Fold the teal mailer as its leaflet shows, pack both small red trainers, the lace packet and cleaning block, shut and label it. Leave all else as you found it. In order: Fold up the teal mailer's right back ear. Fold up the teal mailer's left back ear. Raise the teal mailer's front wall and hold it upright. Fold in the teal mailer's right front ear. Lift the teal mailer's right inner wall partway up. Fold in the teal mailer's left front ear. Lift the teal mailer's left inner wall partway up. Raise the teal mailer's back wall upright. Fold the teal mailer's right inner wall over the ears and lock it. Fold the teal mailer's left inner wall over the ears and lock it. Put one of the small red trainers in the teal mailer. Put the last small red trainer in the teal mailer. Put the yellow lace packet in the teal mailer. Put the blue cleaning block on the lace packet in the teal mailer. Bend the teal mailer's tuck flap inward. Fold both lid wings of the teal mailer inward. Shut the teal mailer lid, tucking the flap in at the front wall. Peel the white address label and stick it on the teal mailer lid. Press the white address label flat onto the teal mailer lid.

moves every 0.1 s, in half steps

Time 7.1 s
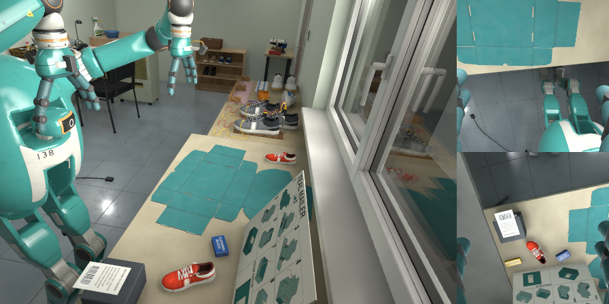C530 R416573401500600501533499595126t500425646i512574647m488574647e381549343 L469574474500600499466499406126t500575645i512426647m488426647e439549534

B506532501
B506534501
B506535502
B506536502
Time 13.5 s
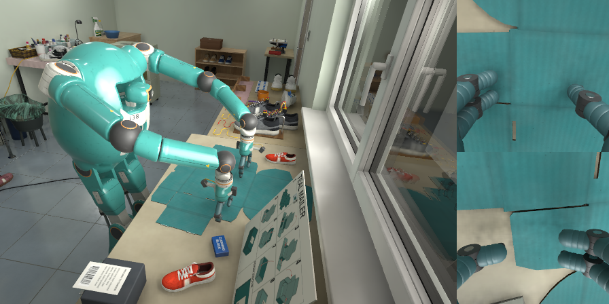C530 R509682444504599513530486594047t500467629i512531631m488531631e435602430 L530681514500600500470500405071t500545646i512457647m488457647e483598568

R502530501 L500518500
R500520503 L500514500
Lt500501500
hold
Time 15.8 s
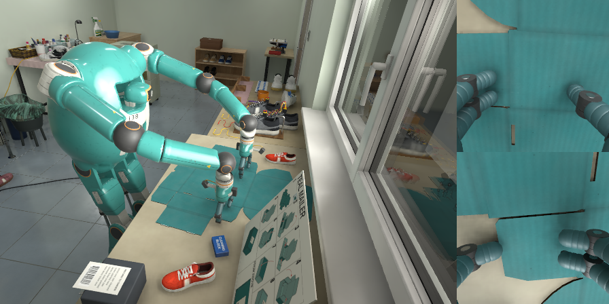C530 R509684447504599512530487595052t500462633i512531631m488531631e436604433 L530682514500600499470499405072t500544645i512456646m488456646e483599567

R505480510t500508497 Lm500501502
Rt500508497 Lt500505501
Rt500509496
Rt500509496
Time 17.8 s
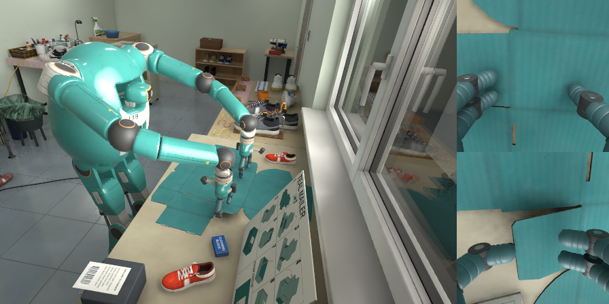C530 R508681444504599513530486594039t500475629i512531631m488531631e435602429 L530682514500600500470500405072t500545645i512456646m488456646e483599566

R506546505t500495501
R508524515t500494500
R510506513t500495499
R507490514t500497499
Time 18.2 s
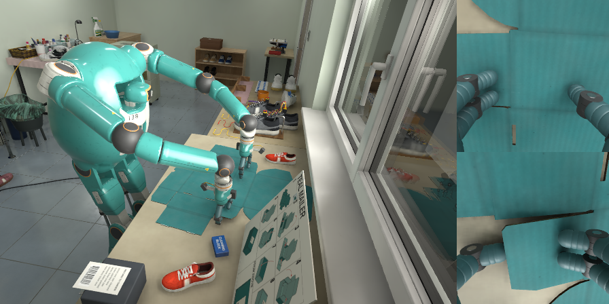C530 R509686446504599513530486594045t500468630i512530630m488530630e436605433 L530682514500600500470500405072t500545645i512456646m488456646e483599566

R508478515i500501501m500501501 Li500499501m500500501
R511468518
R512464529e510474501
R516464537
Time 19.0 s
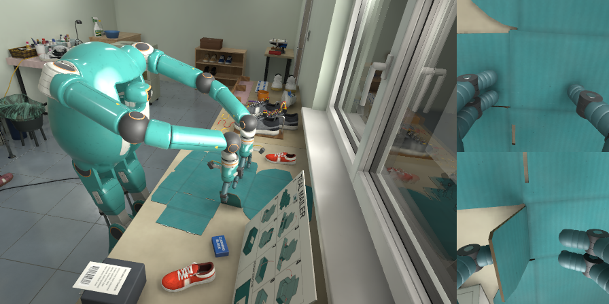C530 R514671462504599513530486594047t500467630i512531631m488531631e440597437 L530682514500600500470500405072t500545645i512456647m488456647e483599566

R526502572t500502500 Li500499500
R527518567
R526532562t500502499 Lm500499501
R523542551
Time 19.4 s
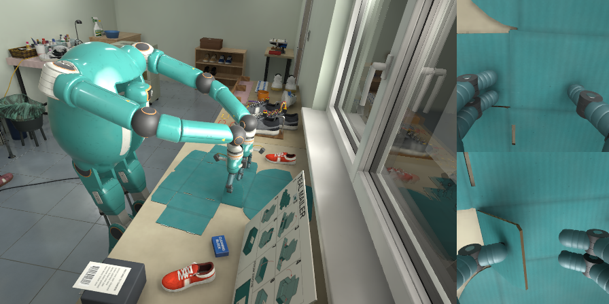C530 R518674476504599513530486594046t500468630i512531631m488531631e446599451 L530682514500600500470500405072t500545645i512456647m488456647e483599566

R517544538
R512540523
R501532514496500502500t500497504i500505506m500505506
R475518508482500506500t500491513i500510514m500510514
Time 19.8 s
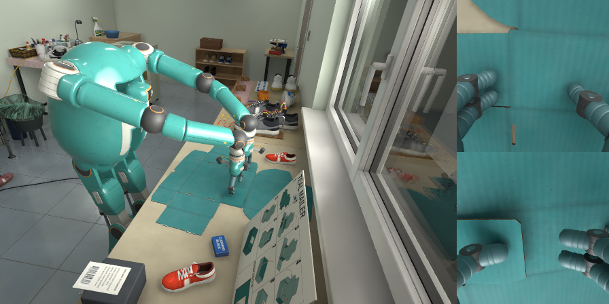C530 R520681483504599512530488595047t500468630i512532632m488533632e447602463 L530682514500600500470500405072t500545645i512456647m488456647e483599566

R452504501475500508500t500484517i500508513m500508513e494490448
R441492492482502506500t500487513i500504508e488482419
R439488485t500493506i500503504m500503504e480484409 L500528500
R448488477t500501501 L500510500t500506500
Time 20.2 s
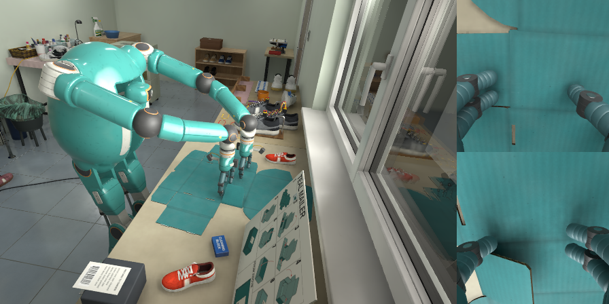C530 R508679482501600499531501595072t500453647i512542645m488542645e445600448 L530682514500600500470500405072t500545645i512456646m488456647e483599566

R463490469t500503498 L498488499
R478500473t500501498 L500470506t500505500
R489510482 L504458514t500491500i500506500m500507499
R494522492 L510474532t500479498i500514499m500515498
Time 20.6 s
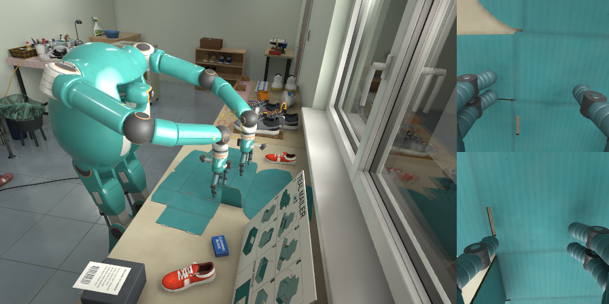C530 R503678476501600500531500595071t500455646i512544647m488544647e441599438 L531676515500600500470500405076t500549646i512456647m488456647e485595571

R497530497 L518492547t500494497i500505493m500503495
R500532500 L523504556t500496492i500507484m500506485
R499530502 L522510558497502503500t500497488i500504486m500504486
R498528499i500501500m500501500 L519516555493500505500t500488490i500500501m500501500
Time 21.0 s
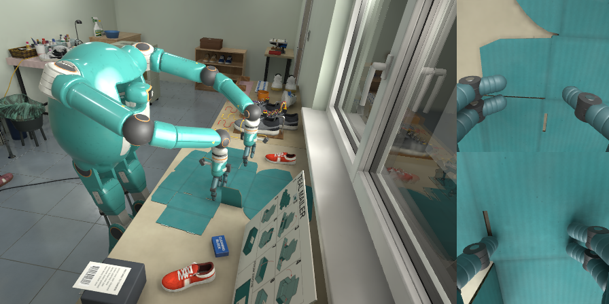C530 R503682476501600501530499595070t500455645i512542646m488542646e441601439 L535674526500600499469499405052t500537638i512468634m488468635e486594579

R497526497 L518522550490500505500t500484494i500507501m500507501
Ri500502501m500502501 L516524543486500504500t500504501i500501497m500501496
R497526497i500503501m500503501 L513526534483500504500t500508499i500500493m500500493
L509534523488500505500t500506497i500497496m500497495
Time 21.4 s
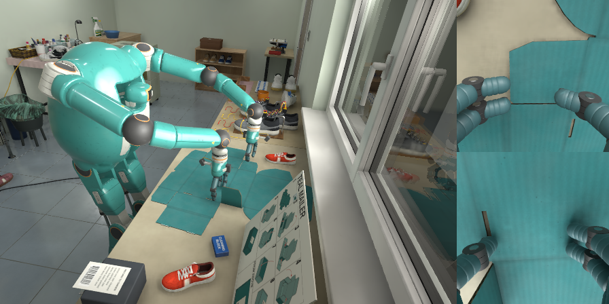C530 R503682477501600501530499595071t500454645i512542646m488542646e441601439 L538679535497599489470489405044t500532634i512471632m488471632e486597588

Rm500504501 L506542508t500493494i500503497m500503497
Rt500501501i500504502 L501542498t500499497i500500499m500500499
L503536497t500501499i500499500
Ri500505502m500505502 L503522497
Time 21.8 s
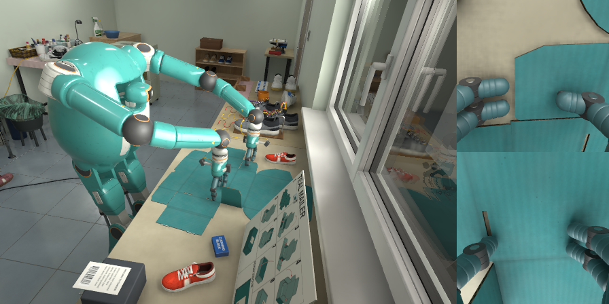C530 R503682476501600501530499595071t500455645i512542646m488542646e441601439 L538686536496599487470486406042t500530629i512471630m488471630e485602585

L501514498
Li500497502m500497502
Ri500505501m500505501
Li500496503m500496503
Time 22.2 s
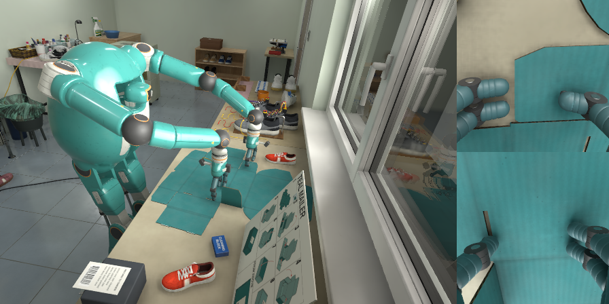C530 R503682476501600501530498595070t500456646i512543647m488543647e441601439 L538686536496599487470487405044t500532629i512471629m488471629e485602585

Rt500499500 L501510493
Ri500506501 L502508486i500495504m500495504
Rm500506500 L500508479
L498508475
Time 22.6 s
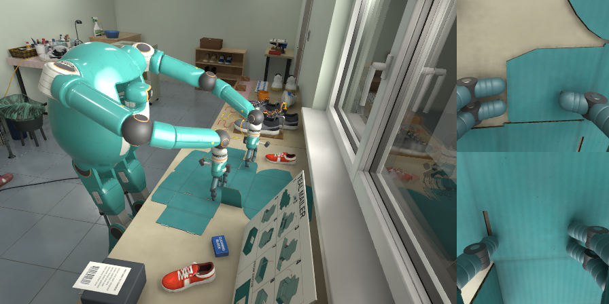C530 R503682476501600501530498595070t500455645i512543647m488543647e441601439 L538686534496599488470487405048t500532629i512467631m488467631e485602583

L497508482m500498503
Ri500507501 L496504489
L498500490i500501502m500501502
L498494493i500502501m500503501
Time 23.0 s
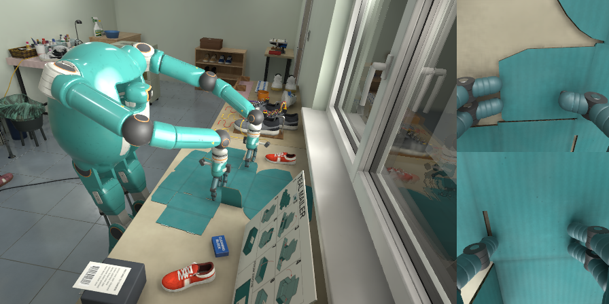C530 R503682476501600501530498595071t500455645i512543646m488544646e441601439 L538685533496599488470487405051t500532629i512464633m488464633e485601583

L499486492i500504500m500504500
Rt500499501i500508501 L499478492i500505499m500505499
L499482492i500506498m500506498
L499492492m500507498
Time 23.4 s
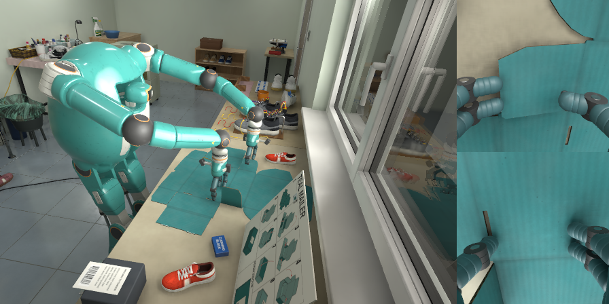C530 R503682476501600501530499595072t500455646i512543646m488545647e441601439 L538681533496599487470487405050t500532629i512465633m488465633e486599585

Ri500509501 L499500492i500507497m500507497
Li500507497m500508497
Li500508497
Rt500498500 Lm500508497
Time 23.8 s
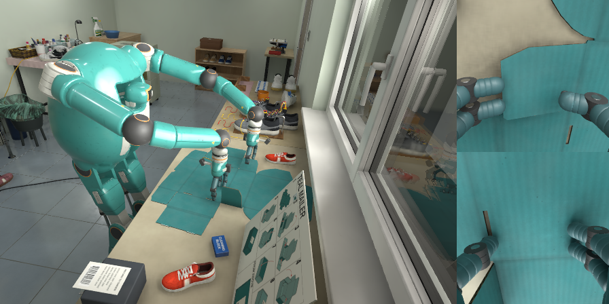C530 R503682476501600501530499595072t500455646i512543646m488545647e441601439 L538681533496599487470487405049t500532629i512467631m488467631e486599585

Ri500510501m500503501
Li500508497
L497490485i500508498m500508498
L496474480i500508498
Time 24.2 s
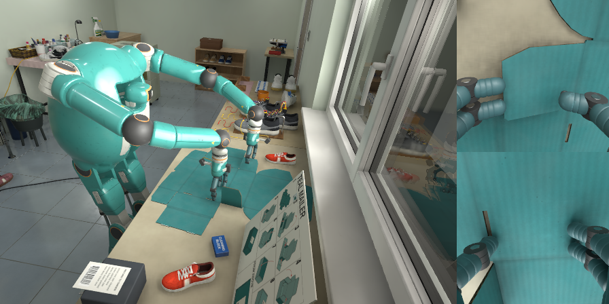C530 R503682476501600501530499595072t500455646i512543647m488545647e441601439 L538680533496599488470487405048t500532629i512468630m488467631e486599585

Ri500511500 L492464472m500508498
L492464467i500508498m500508498
Rm500503500 L490466460m500508498
L490470460
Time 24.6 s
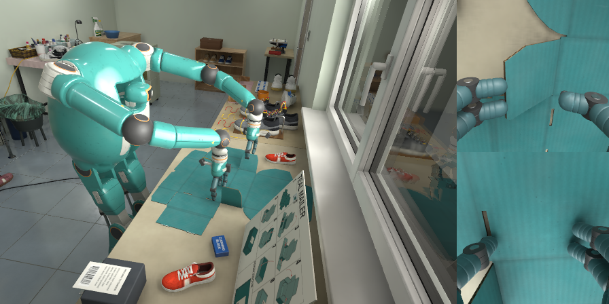C530 R503682477501600501531499595075t500455645i512548646m488544646e441601439 L536670528496599488470487405045t500532629i512470629m488470629e487594585

Ri500507500m500502500 L498490487
Rt500506500i500497500m500496500 L509514526i500505500m500505500
Rt500511499i500491500m500491500 L517552548i500502501m500503501
Rt500513499i500489500m500489500 L518578547i500498501m500498501
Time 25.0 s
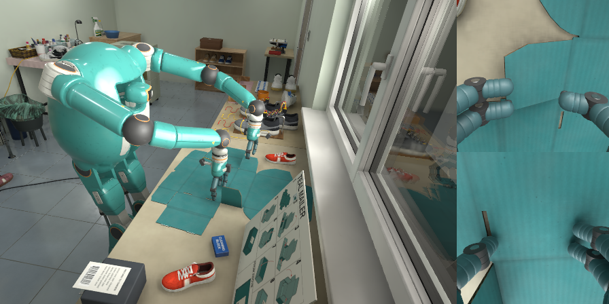C530 R503682477501600501531499595074t500455645i512548646m488544646e441601440 L538674532496599487470486406040t500532629i512475629m488475629e487595588

Rt500512499m500491500 L511578525i500495502m500495502
Rt500506500i500492501m500494501 L503556500i500495501m500494501
Rt500503501i500495501m500496501 L499530486i500496501
Rt500502501i500496501m500498501 L496514483
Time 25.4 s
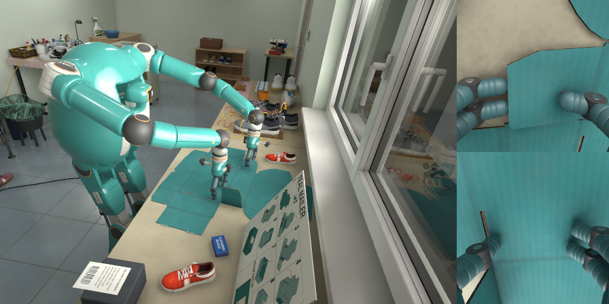C530 R503682477501600501530499595069t500458645i512546646m488542646e441601440 L538686534496599487470486406045t500532629i512470630m488470630e485602584

Rt500501500 L497496485
Rt500499500i500497500m500499500 L496484486
Ri500498500 L497472482
Rm500500501 L495466475
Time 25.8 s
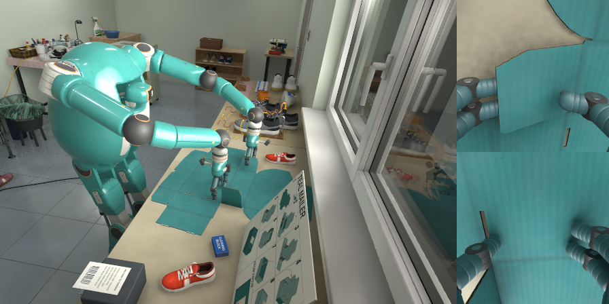C530 R503682477501600501530499595069t500458645i512546646m488542646e441601440 L537681531496599487470486406047t500532629i512469631m488469630e485600584

Rt500499501i500499501 L491464464
Rm500501501 L488464458
Rt500498501 L484464447
L482470438
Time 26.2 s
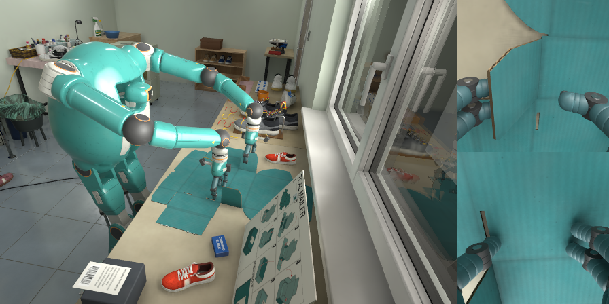C530 R503682477501600501530499595069t500458645i512546646m488542646e441601440 L534673521496599487470486406047t500532629i512469631m488468630e486595581

L480480431500500500500
L480492428
L480508428m500501501
L482524432
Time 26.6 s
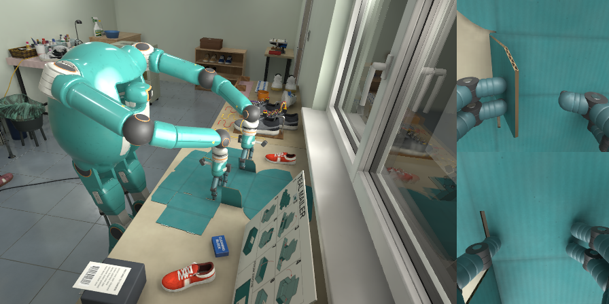C530 R503682477501600501530499595069t500458645i512546646m488542646e441601440 L529672506496599487470486406047t500532629i512468631m488468631e485595570

L485536443
L489542454
L493542468
L495538478m500501499
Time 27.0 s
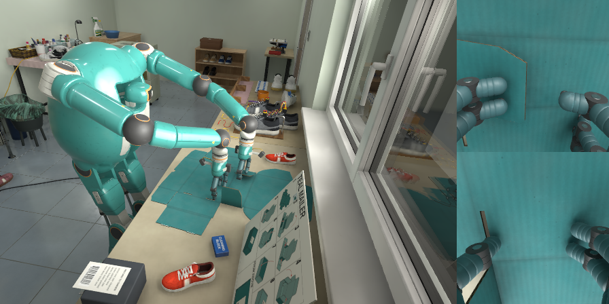C530 R503682477501600501530499595069t500458645i512546646m488542646e441601440 L527680498496599487470486406047t500532629i512469631m488469631e480599557

L499526489m500501499
L501510496m500501499
L508488509
L512468523
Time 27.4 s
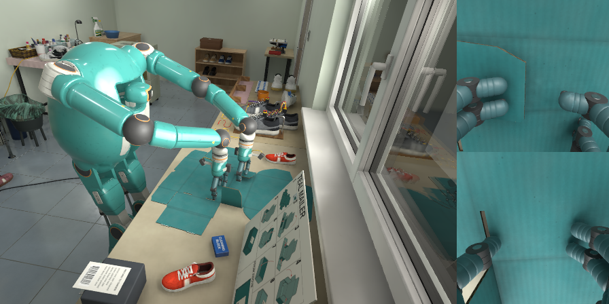C530 R503682477501600501530499595069t500458645i512546646m488542646e441601440 L527679498496599487470486406046t500532629i512469631m488470630e479600556

L515458539m500499500
L517460548
L519472555
L520482559t500499500i500503500m500502500
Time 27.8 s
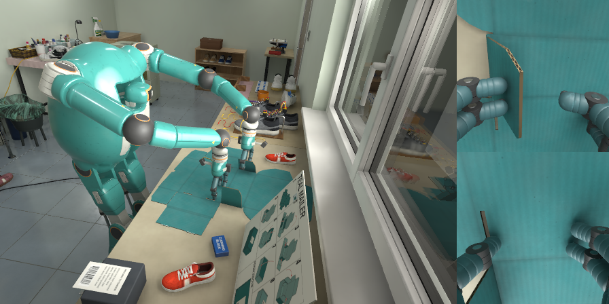C530 R503682477501600501530499595069t500458645i512546646m488542646e441601440 L530671509496599487470486406046t500532629i512469631m488469630e485595569

R497510495 L518496565513500498500t500490500i500511500m500511500
R497490495 L515504565526500494500t500486500i500512500m500512500
R498484496t500499500 L509504545522500493500i500512500m500512500
Rt500498500i500498500m500501500 L503498518t500492500i500505500m500505500
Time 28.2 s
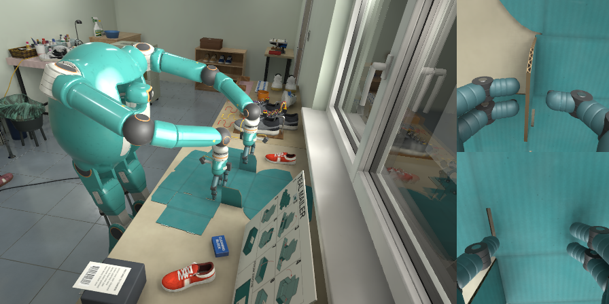C530 R503679476500600500531500595071t500456646i512545647m488543647e441600438 L533671520501600499470500405021t500520630i512481631m488481630e487592576

L498502506503500500500i500505500m500505500
Lt500503499i500503499m500503499
Lt500503500i500502500m500501500
Lt500500499i500502499m500501500
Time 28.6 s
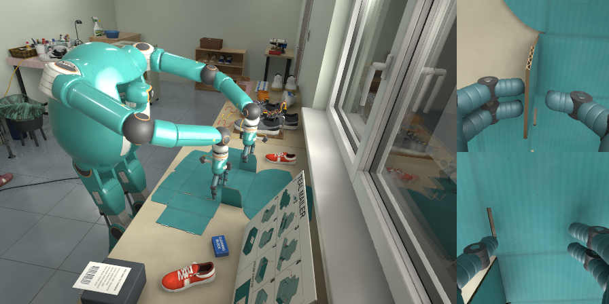C530 R503679476500600500531500595072t500455646i512544647m488544647e441599439 L533671521501600500470500405019t500520629i512484630m488484630e487592576

L498506499t500491496i500507497m500507498
R497506500 L497510497t500498500i500501500m500500501
R497508500 Lt500494497i500505498m500505498
Lt500501502i500497502m500498501
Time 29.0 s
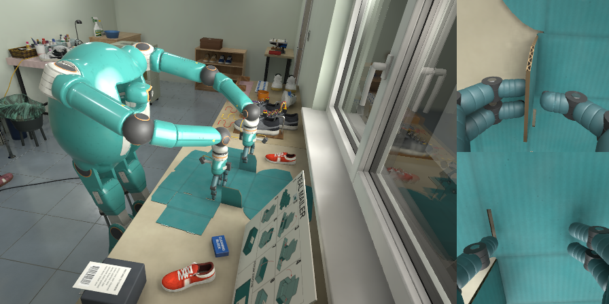C530 R503680476500600500531500595072t500455646i512544647m488544647e441600439 L533672520500600500470500405009t500514627i512489629m488488629e486592575

Lt500501502
hold
hold
L499504502t500495500i500505500m500504500
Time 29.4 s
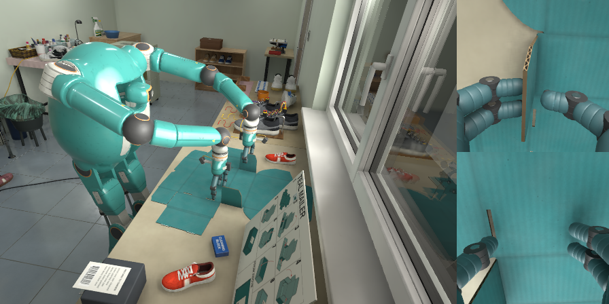C530 R503680476500600500531500595072t500455646i512544647m488544647e441600439 L533672520501600500470500405013t500516630i512486631m488486630e486592575

hold
Lt500495500i500505500m500505500
Lt500496500i500505500m500505500
Lt500497500i500505500m500504500
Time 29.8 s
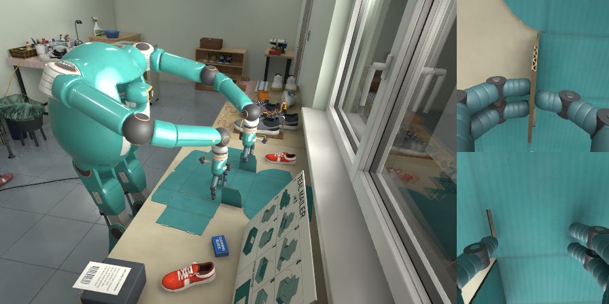C530 R503680476500600500531500595072t500455646i512544647m488544647e441600439 L533672520500600500470500405001t500510630i512492631m488491630e486592575

Lt500497500i500505500m500505500
Lt500500499i500501499m500501500
Lt500492494i500507495m500506496
Lt500485488i500512491m500511492
Lt500482486i500514490m500514490
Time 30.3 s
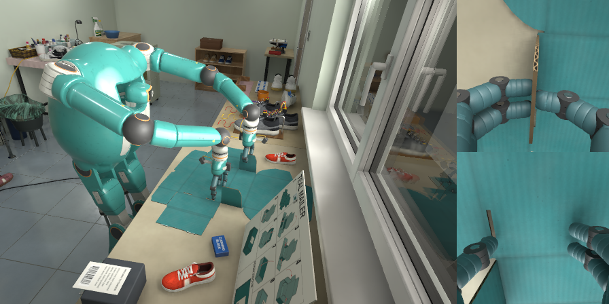C530 R503680476500600500531500595072t500455646i512544647m488544647e441600439 L533672520500600500470500405000t500509629i512494630m488493630e486593575

R494500500 L494500500m500513491
R479500506 L479500506i500515490m500514491
R464502511 L466502513t500483487
R459502515e488494477 L459502515
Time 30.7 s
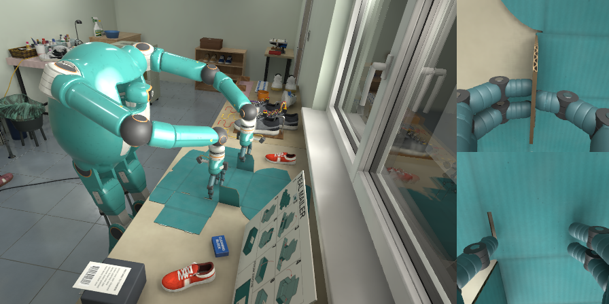C530 R499680478500600500531500595072t500455646i512544647m488544647e439600436 L529672522501600500470500405000t500508629i512493630m488493630e487592580

R458502512 L458502512
R460500513 L458502512
R464506511 L464502511t500488492i500510494m500510494
R481516507 L479502509t500497498i500503499m500503499
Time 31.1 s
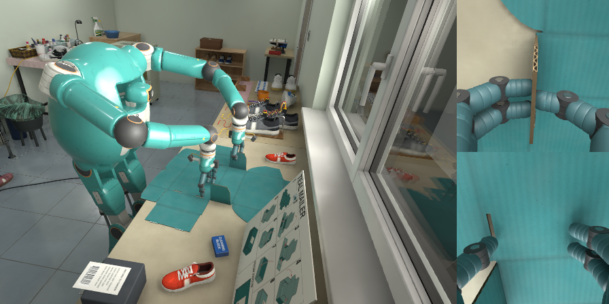C530 R491680480500600500531500595072t500455646i512544647m488544647e437599432 L521672524501600500470500405000t500508629i512493630m488493630e487590587

R493526502 Lt500501500i500499500m500499500
R500526500 Lt500503500i500498500m500497500
R498530496 L494502500t500504500i500496500m500496500
R498532496 L480504504t500505500i500494500m500494500
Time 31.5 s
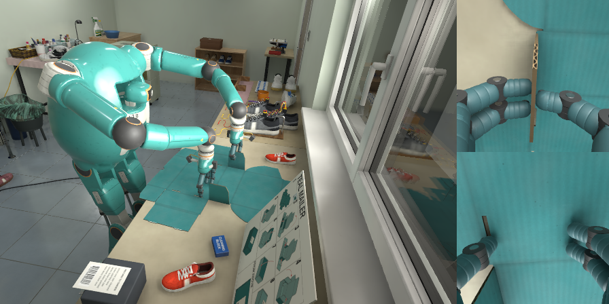C530 R490682481501600501531499595071t500454645i512542646m488542646e436600432 L519672525500600500470500405003t500511629i512491630m488491630e487590588

Rt500501500i500502501 L465502510t500513500i500486500m500487500
Rm500503501 L443500515t500519501i500480500m500480500
Ri500503502 L429496516500496500500i500483500
Rt500502501i500504502m500504502 L431494510500482500500t500510501
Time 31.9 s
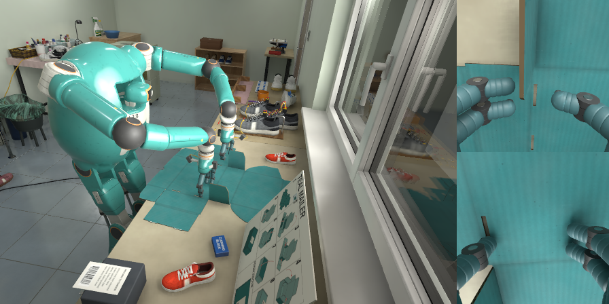C530 R490682481501600501531499595071t500454645i512542645m488542646e436601432 L507673528500600500471500404038t500528630i512473631m488474630e487589595

L441494502500468500500m500495501
Rt500503501i500505502m500505502 L447496497500464500500
L449496499500464500500
Ri500505502m500505502 L452496498499462502500t500500499
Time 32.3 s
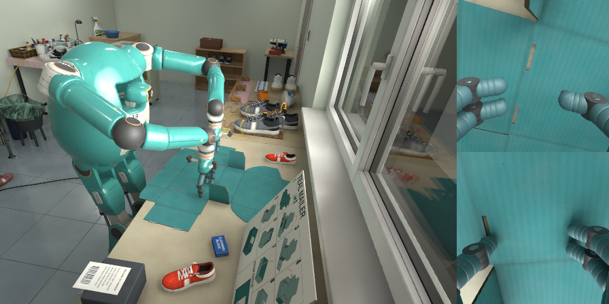C530 R490682481501600501531498595071t500454645i512543646m488543646e436601432 L494672528501600500495500400046t500532630i512469631m488469631e487589599

Ri500505502m500505502 L454498498499462502500
L456500499500462500500
Ri500506501m500506501 L459500499500462500500
Ri500506501 L462500499500464500500
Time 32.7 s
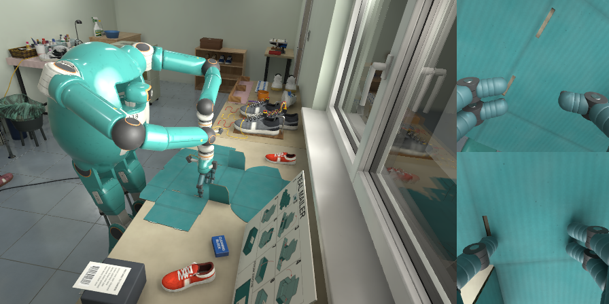C530 R490682481501600502531498595071t500455645i512543647m488543647e436601431 L483671528500600500523500403046t500532629i512469631m488469631e486590600

L462502499500464500500
Rt500502501i500506501m500506501 L463504500500462500500
Rm500507501 L465504501500462500500
R498532499i500506501 L465504501500462500500
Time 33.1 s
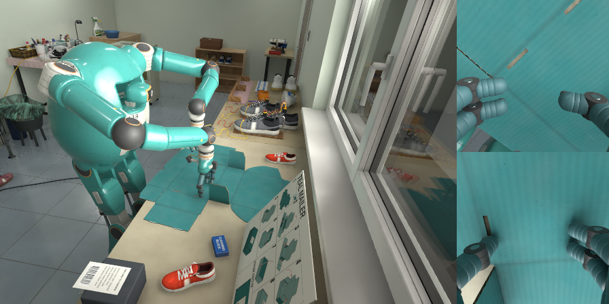C530 R490682481501600502531498595071t500455645i512543647m488543647e436601431 L475672529500600500546500411046t500532629i512469631m488469631e486593600

L463506500500464500500e498510496
Ri500507501 L460508500500464500500e498512496
L459508502498464499500e497518497
L456510502497464497500e496524499
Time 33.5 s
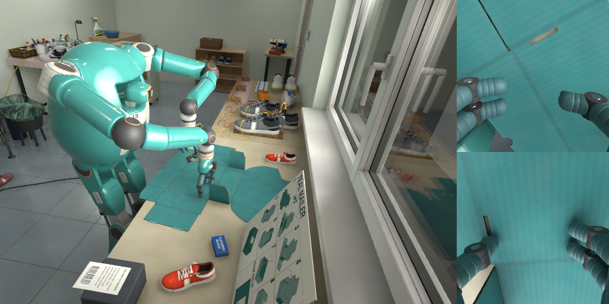C530 R490682481501600501531498595071t500455646i512543647m488543647e436600431 L465673529501600500570499429046t500532629i512469631m488469631e485596599

Rm500507500 L455512504495464493500
Rm500508500 L456512505492466488500
L456514505492468485500
Ri500507501 L458514503491470482500
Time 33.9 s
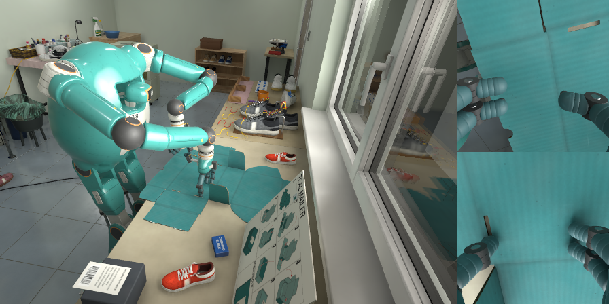C530 R490682481501600501531499595071t500456646i512544647m488544647e436600432 L456675530508600496584491446046t500532629i512469631m488469631e483604599

Rt500501500 L458514503490470481500
Rm500505500 L458512503488470480500
L463510503490476481500
Ri500508501m500504500 L480506499495486488500
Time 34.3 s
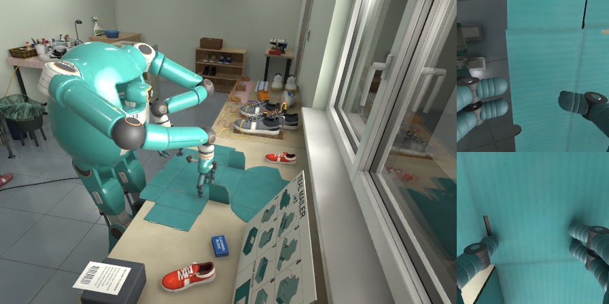C530 R490682481501600501531498595073t500455645i512544646m488546646e436601432 L446678531525597492591474469046t500532629i512469631m488469631e479615594

hold
Rm500502501
Rt500500501 L504502501
Rm500501501
Rm500500501
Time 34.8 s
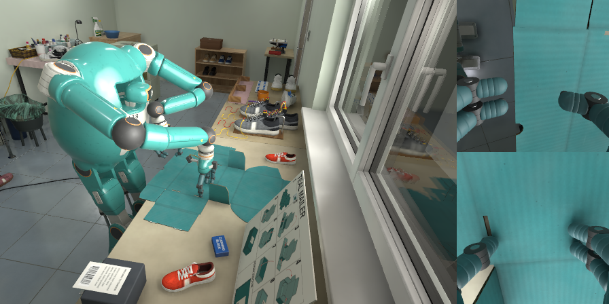C530 R490682481501600501531499595073t500455646i512543646m488547647e436601432 L445678531527596492591472471046t500532629i512469631m488469631e479616593

L506500500
Ri500509501m500500501 L507498501
Rt500501500m500499500 L507498501
hold
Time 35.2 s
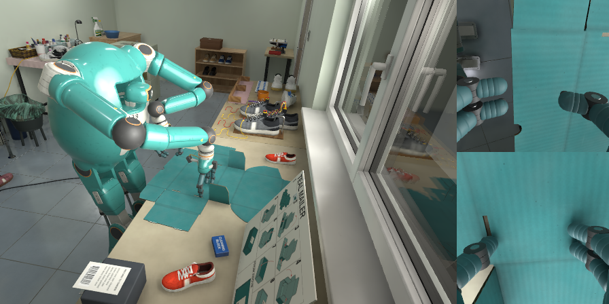C530 R490682481501600501531499595073t500455645i512543646m488546646e436600432 L446678531527596492591472471046t500532629i512469631m488469631e479616593

Ri500510501m500498500
hold
Rm500498501 L503508497e503498497
Rm500497501 L504532495497498495500e492514494
Ri500511501 L505554494495496490500
